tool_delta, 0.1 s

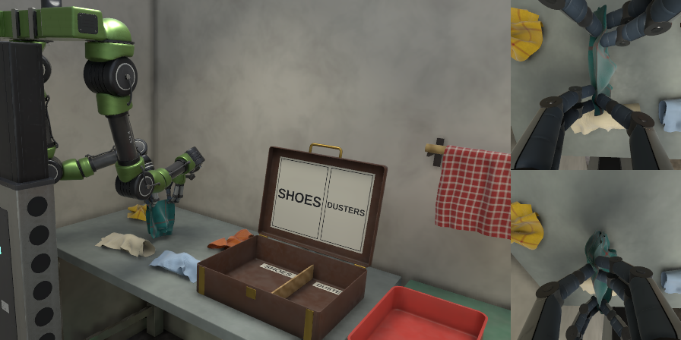R -335 583 1832, -25 97 5, 66 20 -72, 0, tips 0 -10 144, 12 8 145, -12 5 147. L -403 583 1771, 3 97 22, 66 15 -73, 0, tips 0 8 144, 12 -10 147, -12 -7 145. Base. Camera 1532, 1 23 97, 100 -5 0

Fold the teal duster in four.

R501500499500500500500t500510496i500495498m500489495 L500500500t500491496i500512495m500506498 B500500500
